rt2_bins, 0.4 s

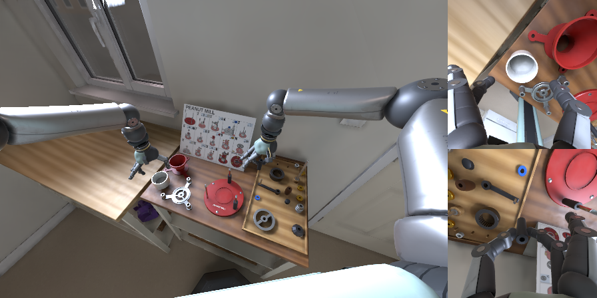R 556 -237 156, 2 2 -100, 10 99 2, 13, tips 0 -17 144, 23 78 145, 0 13 145, -23 86 142. L 606 258 118, 0 -1 -100, 18 -98 1, 96, tips 0 58 145, 23 -99 132, 0 -56 146, -23 -102 129. Base. Camera 137 -10 694, 70 -9 -71, -13 -99 0

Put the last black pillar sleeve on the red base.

0 110 196 145 130 128 73 255 128 128 128 128 128 128 128 128 128 128 128 128 128 128 128 128 128 128 62 128 128 128 128 128 128 128 128 128 128 128 128 128 128 128
